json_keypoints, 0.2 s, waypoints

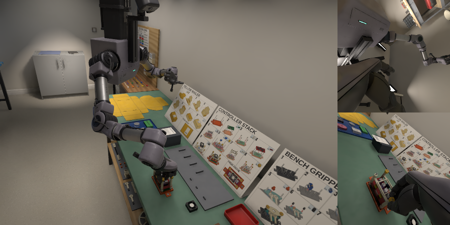R 507 -490 89, 0 -1 -100, 29 96 -1, 9, tips 15 35 125, 22 60 125, 5 59 125, -11 40 66, -27 38 60. L 359 107 349, 74 -64 18, 66 65 -39, 96, tips 15 12 123, 26 -105 124, 5 -106 125, -16 -106 122, -40 -102 103. Base. Camera 694 -1106 727, -26 86 -44, 94 32 7
{"right": {"points": [506.2, -488.8, 209.3, 502.3, -504.1, 89.4, 510.9, -475.9, 89.2], "thumb": [14.7, 35.4, 124.7], "index": [21.6, 60.2, 125.0], "middle": [5.0, 59.4, 125.3], "ring": [-11.3, 40.1, 66.0], "little": [-27.1, 37.7, 59.5]}, "left": {"points": [269.9, 184.3, 326.9, 397.2, 144.7, 326.4, 321.2, 69.6, 371.5], "thumb": [15.1, 12.0, 123.1], "index": [25.9, -105.5, 124.4], "middle": [5.0, -106.2, 125.3], "ring": [-16.1, -106.3, 121.7], "little": [-39.7, -102.1, 103.2]}, "base": [0.0, 0.0, 0.000]}

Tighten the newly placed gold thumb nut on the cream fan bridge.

{"right": {"points": [506.0, -487.7, 208.8, 498.7, -495.4, 88.8, 512.7, -481.1, 88.7], "thumb": [16.6, 52.0, 118.7], "index": [20.6, 51.7, 122.5], "middle": [5.0, 51.9, 122.2], "ring": [-11.3, 40.1, 63.0], "little": [-27.1, 37.7, 57.5]}, "left": {"points": [269.4, 184.4, 326.9, 396.6, 144.9, 326.2, 320.6, 69.7, 371.4], "thumb": [15.0, 12.0, 123.1], "index": [25.9, -105.4, 124.4]}}
